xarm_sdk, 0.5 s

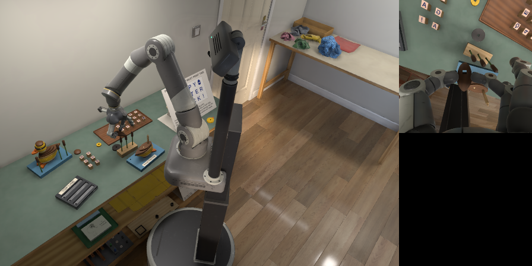R 490 -180 1023, 0 -3 -100, -23 -97 3, 23, tips 0 -26 158, 30 98 175, 0 21 160, -30 97 175. Base. Camera -22 1038 2202, 4 -74 -67, -99 -12 8
arm.set_servo_cartesian([490.4, -180.1, 1023.4, 178.2, -0.2, -13.4])
arm.set_gripper_position(129)
arm.move_thumb(0.0, -25.8, 158.5)
arm.move_index(30.3, 98.0, 174.7)
arm.move_middle(0.0, 20.6, 160.5)
arm.move_ring(-30.3, 97.5, 175.1)
base.move(0.0, 0.0, 0.0)

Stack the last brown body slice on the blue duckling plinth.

arm.set_servo_cartesian([449.8, -212.2, 1040.5, 178.2, -0.1, -48.9])
arm.set_gripper_position(46)
arm.move_thumb(0.0, -11.9, 151.4)
arm.move_index(30.3, 95.0, 175.7)
arm.move_middle(0.0, -1.4, 148.5)
arm.move_ring(-30.3, 94.5, 176.1)
